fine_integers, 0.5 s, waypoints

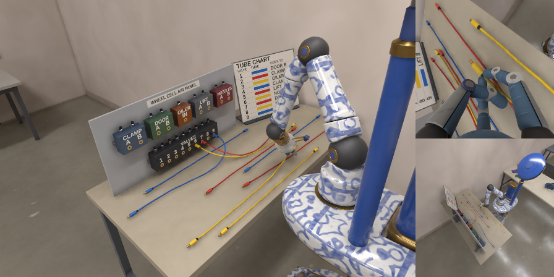R 370 -214 52, 7 -66 -74, -6 74 -67, 15, tips 0 28 100, 8 1 142, -10 1 144. Base. Camera -201 795 814, 65 -57 -51, -69 -71 -9
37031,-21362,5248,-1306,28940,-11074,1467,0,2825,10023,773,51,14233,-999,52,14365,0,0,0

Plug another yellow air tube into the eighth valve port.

45954,-15596,9842,-8879,25997,-9581,17,0,2816,10029,-614,-136,13496,319,66,13744,0,-2,-1
